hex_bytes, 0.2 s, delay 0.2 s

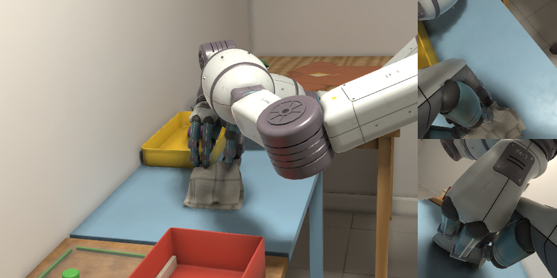R -51 562 1454, -14 85 -51, -23 -53 -82, 0, tips 22 52 152, 31 65 154, 7 62 153. L 18 560 1437, -15 84 -53, -24 -55 -80, 0, tips 18 -49 153, 29 -67 155, 4 -66 155. Base. Camera 645, -2 33 94, 100 6 0

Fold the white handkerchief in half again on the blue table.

80E6C8866896800800FFF8008008008008008008008008008036BE85C8867F17F2FFF800800800800800800800800800800800800
